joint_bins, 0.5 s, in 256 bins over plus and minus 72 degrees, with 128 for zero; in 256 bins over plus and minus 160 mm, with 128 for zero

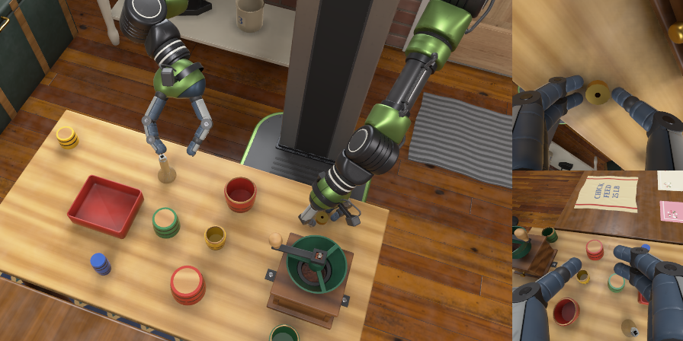R joints 17 -14 105 64 -80 30, 516 -191 269, 79 21 -57, 26 -97 0, 38, tips 0 -28 145, 12 27 147, -12 27 147. L joints -14 -2 67 36 -33 125, 439 96 20, 0 0 -100, 72 -69 0, 33, tips 0 26 145, 12 -25 146, -12 -25 146. Torso joints 840. Base. Camera 927 78 990, -49 -14 -86, -32 95 3

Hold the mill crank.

128 128 128 128 128 128 77 128 128 128 128 128 128 128 128 128 121 116 166 102 113 145 68 128 128 128 128 128 128 128 128 128 128 128 128 128
